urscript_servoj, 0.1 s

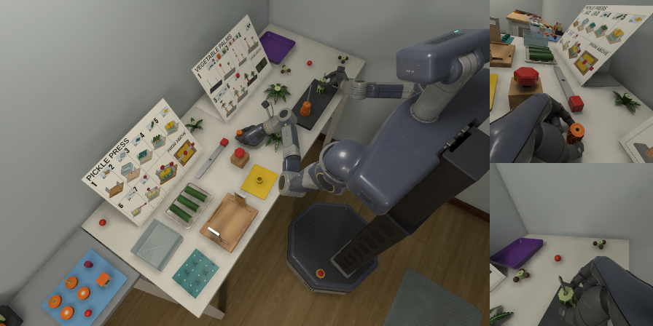R joints 77 53 -114 110 -9 -65 141, 523 -275 88, 67 31 -68, 42 -91 0, 13, tips 15 27 124, 15 65 125, 7 45 63, -10 42 56, -22 42 51. L joints 0 28 -42 66 -40 -95 159, 579 188 22, 74 20 -64, 26 -97 0, 14, tips 15 -26 125, 15 -68 125, 6 -43 74, -10 -40 66, -21 -39 60. Torso joints 638. Base. Camera -77 639 1170, 40 -28 -87, -63 -78 -3
servoj([1.3496, 0.9304, -1.9853, 1.9193, -0.1567, -1.1348, 2.4592]) # right
rq_move(219) # right
set_thumb([0.015, 0.027, 0.124]) # right
set_index([0.015, 0.065, 0.125]) # right
set_middle([0.007, 0.045, 0.063]) # right
set_ring([-0.010, 0.042, 0.056]) # right
set_little([-0.022, 0.042, 0.051]) # right
servoj([0.0032, 0.4948, -0.7340, 1.1479, -0.7046, -1.6523, 2.7715]) # left
rq_move(217) # left
set_thumb([0.015, -0.026, 0.125]) # left
set_index([0.015, -0.068, 0.125]) # left
set_middle([0.006, -0.043, 0.074]) # left
set_ring([-0.010, -0.040, 0.066]) # left
set_little([-0.021, -0.039, 0.060]) # left
set_torso([0.638])
set_base([0.000, 0.000, 0.0000])

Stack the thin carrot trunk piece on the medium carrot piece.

servoj([1.3551, 0.9090, -2.0108, 1.8847, -0.1932, -1.1089, 2.4798]) # right
rq_move(255) # right
set_thumb([0.015, 0.031, 0.124]) # right
set_index([0.016, 0.061, 0.125]) # right
set_ring([-0.010, 0.043, 0.056]) # right
set_little([-0.021, 0.041, 0.051]) # right
servoj([0.0017, 0.4956, -0.7334, 1.1458, -0.7039, -1.6522, 2.7719]) # left
rq_move(234) # left
set_thumb([0.015, -0.031, 0.125]) # left
set_index([0.015, -0.064, 0.125]) # left
set_middle([0.006, -0.044, 0.073]) # left
set_base([0.000, 0.000, -0.0002])
